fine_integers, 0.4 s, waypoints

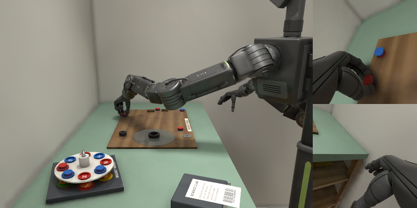R 431 -147 13, 20 29 -93, 98 -5 20, 81, tips 13 -10 103, 18 89 104, 3 90 105, -11 90 102, -24 88 86. L 665 377 23, 0 0 -100, -99 -15 0, 17, tips 13 -24 104, 20 -54 105, 5 -54 105, -8 -33 54, -18 -33 49. Base. Camera -411 1044 430, 75 -61 -27, -63 -77 -1
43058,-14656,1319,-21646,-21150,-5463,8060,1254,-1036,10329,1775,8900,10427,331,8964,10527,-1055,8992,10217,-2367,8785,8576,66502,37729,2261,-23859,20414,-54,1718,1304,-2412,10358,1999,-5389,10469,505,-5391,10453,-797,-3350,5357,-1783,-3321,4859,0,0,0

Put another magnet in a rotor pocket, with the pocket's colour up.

43068,-14673,1312,-21648,-21152,-5470,8060,1252,-1034,10329,1776,8898,10428,330,8961,10529,-1056,8989,10218,-2367,8783,8577,65089,39128,4789,-24176,20058,-41,218,1414,-4093,9858,1866,-4517,10268,489,-4499,10127,-796,-3348,5083,-1703,-3324,4540,2,3,-3
